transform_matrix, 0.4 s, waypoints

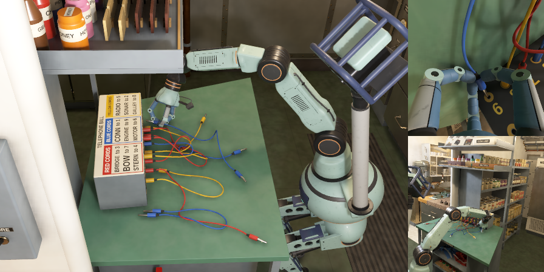R 633 -63 17, 35 41 -84, 66 53 53, 7, tips 0 -9 130, 12 10 133, -10 -2 130. Base. Camera 521 1277 1112, -4 -76 -65, -100 3 2
matrix: -0.663 0.664 0.345 0.633 0.743 0.528 0.412 -0.063 0.092 0.530 -0.843 0.017; gripper: 0.007; thumb: 0.000 -0.009 0.130; index: 0.012 0.010 0.133; middle: -0.010 -0.002 0.130
base: 0.000 0.000 0.000

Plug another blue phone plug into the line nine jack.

matrix: -0.659 0.658 0.365 0.634 0.748 0.522 0.410 -0.064 0.080 0.543 -0.836 0.016; gripper: 0.000; thumb: 0.000 -0.003 0.126; index: -0.001 -0.001 0.123; middle: 0.001 -0.001 0.123
